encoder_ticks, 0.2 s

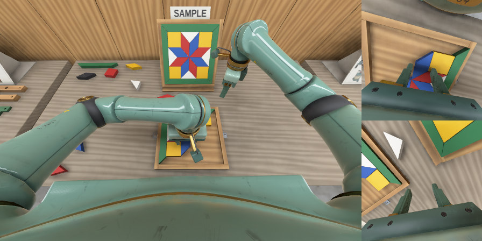R joints 65 34 -52 97 118 -140 36, 507 -201 87, 0 2 -100, 92 -40 -1, 52. L joints 66 7 -83 119 115 -137 -23, 288 -24 48, 0 0 -100, 1 100 0, 46. Torso joints 317. Base. Camera 139 -2 485, 48 -1 -88, -2 -100 0
2784,2432,1458,3149,3390,461,2461,52,2800,2128,1108,3401,3352,490,1785,46,317,0,0,2048

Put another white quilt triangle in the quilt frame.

2784,2431,1458,3148,3389,460,2462,52,2839,2145,1122,3409,3390,499,1789,56,317,0,0,2048
